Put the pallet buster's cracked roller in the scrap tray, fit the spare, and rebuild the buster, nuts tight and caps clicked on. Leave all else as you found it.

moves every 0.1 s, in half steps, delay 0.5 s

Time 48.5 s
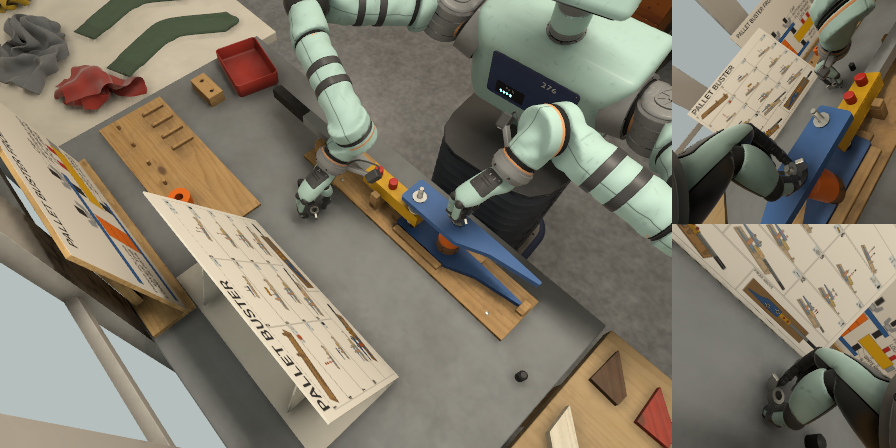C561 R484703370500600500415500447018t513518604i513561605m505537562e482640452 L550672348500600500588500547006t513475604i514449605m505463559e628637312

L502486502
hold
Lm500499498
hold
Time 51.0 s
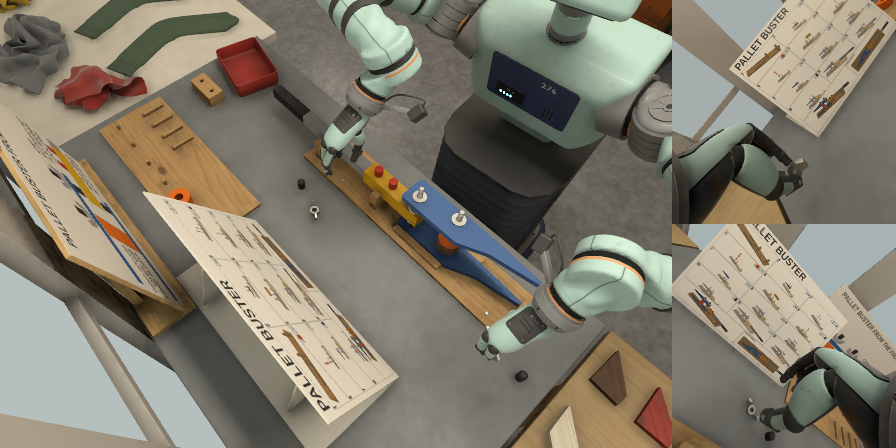C561 R502662368499600500418499443026t513513604i513566605m505537562e490617449 L553673287500600500585500552006t513475604i514449605m506462553e644651309

R566492495500494500500t500493500i500506500 L499538504
R562496495500494498500t500498500i500502500 L498522502
R550508497500494498500t500495500i500505500 L500512502
R538520499500496500500 L501508504t501494498i500506498
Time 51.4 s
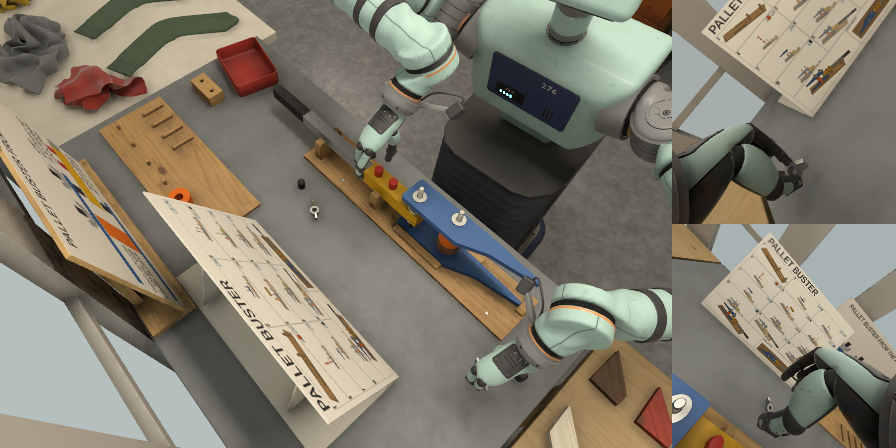C561 R516660366499600499421499439033t513508604i513571605m505537562e494614443 L553694284500600500585500552007t513475604i514449605m506462553e646661309

R522526501t500497500 L499504504t500498499i500502499
R506524501 Lt500501500i500499500
R500512502500498498500 Lt500501500
R501502504 Lt500502500i500498500
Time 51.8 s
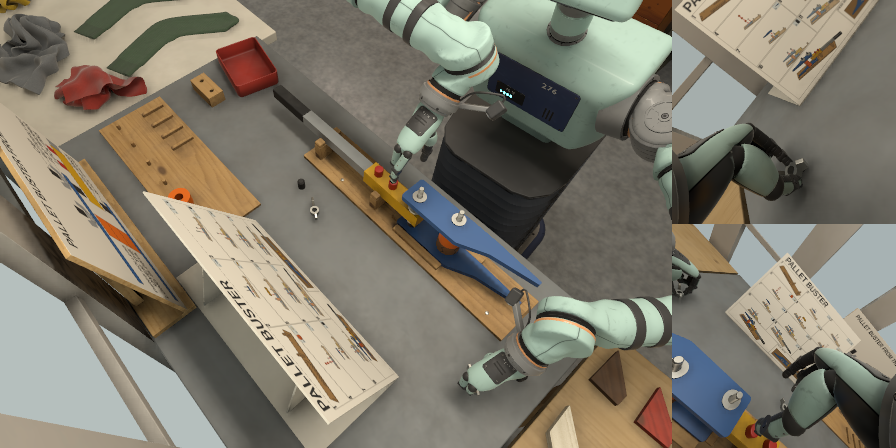C561 R529659364499600500423499436040t512503604i513576605m505537562e498612437 L553702284500600500585500552007t513475604i514449605m506462553e646664309

Lt500502500i500498500
Lt500505500i500493500m500500501
Li500493500m500501505
hold
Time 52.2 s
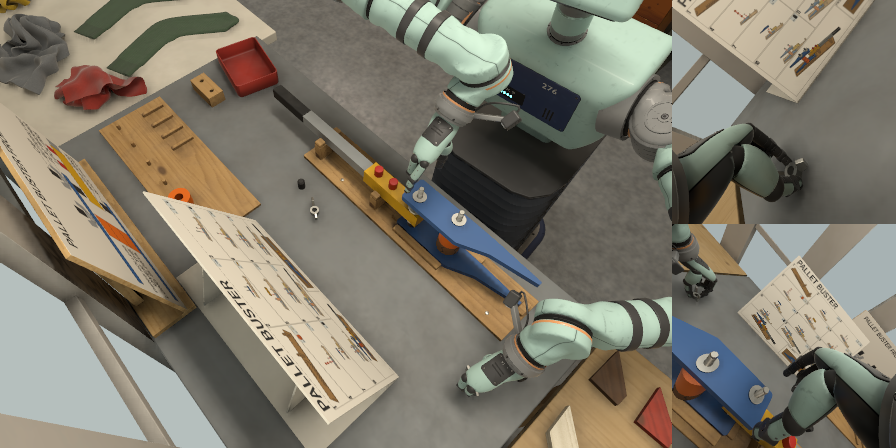C561 R534665363499600500425499434045t513500604i513579605m505537562e500613432 L553703284500600500585500552008t513476604i513448605m506462553e646665309

Li499497500m500500505
Lm500500505
R499496504 L501496504
R497498505 Lm500501503
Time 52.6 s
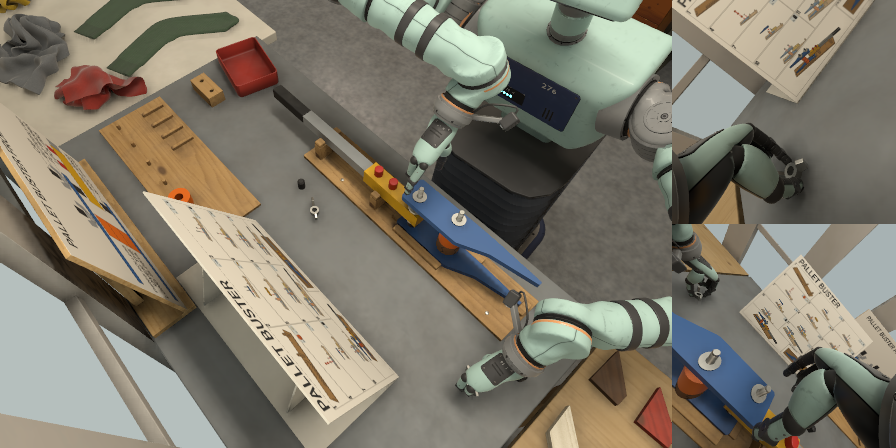C561 R534665363500600500425500434046t513499604i513579605m505537562e499614432 L553703284500600500585500552012t513479604i514445605m506462553e646665309

R499498504 Lm500500501
Lm500500501
hold
hold
